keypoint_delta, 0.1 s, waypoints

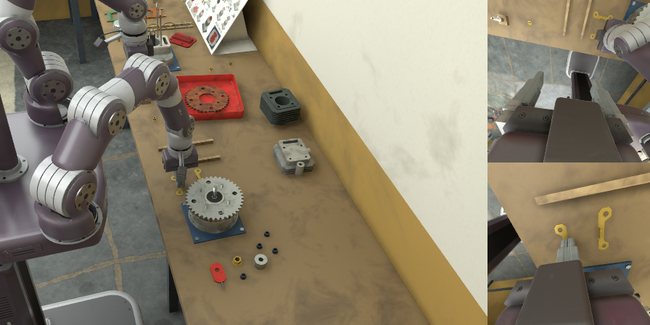R -89 1183 1135, 0 100 0, 95 0 33, 1. L -214 888 1225, 0 100 1, 32 1 -95, 94. Base. Camera 1199, 6 69 72, 100 -9 0

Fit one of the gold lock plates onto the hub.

R500412501504500499496500496 L501500500499499499498500499 B500500500
